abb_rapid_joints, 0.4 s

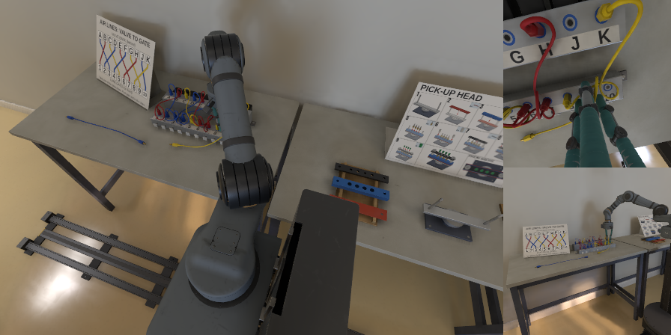R joints 88 -28 56 75 -15 58 -15, 298 -546 61, 0 1 -100, -87 -50 -1, 27. Torso joints 834. Base. Camera -37 100 797, 19 -54 -82, -95 -32 0
MoveAbsJ [87.6,-28.1,56.1,74.9,-15.0,58.1,-15.4], vmax, fine, tool0;
g_MoveTo 27.1;
Set_torso [833.9];
Set_base [0.0,0.0,0.0];

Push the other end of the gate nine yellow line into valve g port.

MoveAbsJ [88.2,-28.8,50.4,72.7,-18.0,67.6,-18.2], vmax, fine, tool0;
g_MoveTo 30.1;
Set_torso [833.1];
Set_base [-0.1,0.0,0.0];
